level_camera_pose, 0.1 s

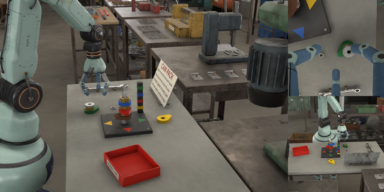R -206 524 1338, 1 100 1, -84 0 54, 66, tips 0 -41 146, 36 20 147, -36 20 147. Base. Camera 640, 0 38 92, 100 0 0
R448631584501600501416500554066t500500500i500500500m500500500 B500500500

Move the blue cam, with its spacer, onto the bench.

R456621578502600500428501569066i500500501
